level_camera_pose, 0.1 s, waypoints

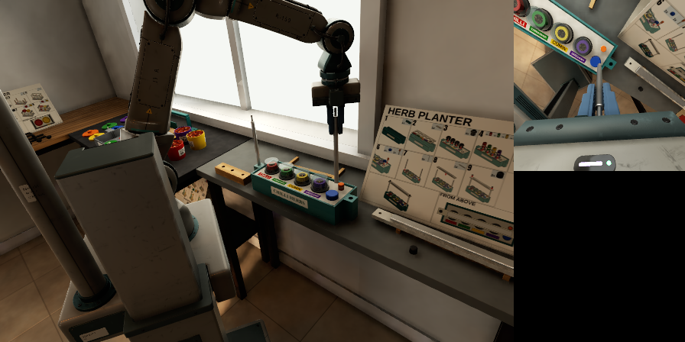R 156 342 759, 0 100 1, 99 0 -13, 11. Base. Camera 624, -7 50 86, 99 14 0
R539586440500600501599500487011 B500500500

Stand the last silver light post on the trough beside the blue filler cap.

R548594435500600501599500487000
